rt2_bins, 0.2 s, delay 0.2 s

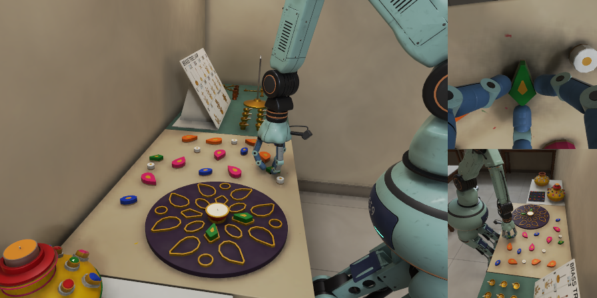R 292 -199 781, 0 0 -100, 61 80 0, 26, tips 0 -20 147, 18 11 146, -19 10 147. Base. Camera 350 611 1209, 10 -90 -43, -99 -12 3

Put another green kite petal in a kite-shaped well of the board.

0 128 128 132 128 128 128 242 128 129 126 124 125 125 132 125 125 128 128 128
